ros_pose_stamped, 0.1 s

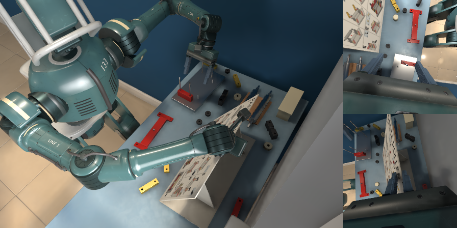R 559 110 260, -7 56 -82, 100 4 -5, 13. L 299 331 205, -2 -43 -90, -100 5 0, 86. Base. Camera 698 -301 950, -40 45 -80, 81 59 -7
right_pose: {position: {x: 0.5592, y: 0.1100, z: 0.2598}, orientation: {x: -0.666, y: -0.684, z: -0.187, w: 0.231}}
right_gripper: {position: 0.0133}
left_pose: {position: {x: 0.2986, y: 0.3309, z: 0.2047}, orientation: {x: 0.674, y: -0.705, z: 0.150, w: 0.159}}
left_gripper: {position: 0.0863}
base: {forward: 0.0000, left: 0.0000, turn_left: 0.000}

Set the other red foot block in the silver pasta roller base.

right_pose: {position: {x: 0.5566, y: 0.1096, z: 0.2607}, orientation: {x: -0.666, y: -0.684, z: -0.187, w: 0.232}}
right_gripper: {position: 0.0115}
base: {forward: -0.0001, left: 0.0001, turn_left: 0.000}
